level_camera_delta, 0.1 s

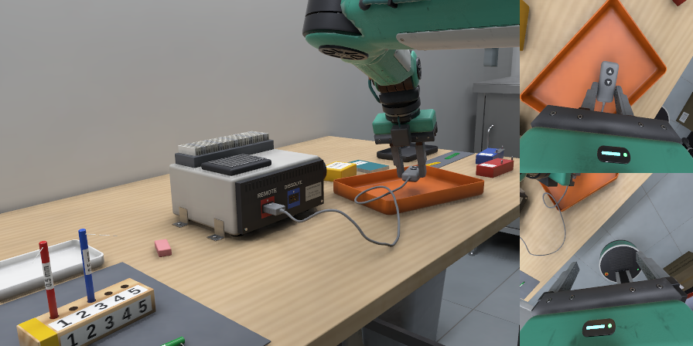R 401 28 771, 0 100 0, 98 0 20, 110. L 294 249 971, 23 95 21, 87 -11 -47, 32. Camera 1103, -1 24 97, 100 4 0

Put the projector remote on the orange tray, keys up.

R500500500500500500500 L499513500500500500468
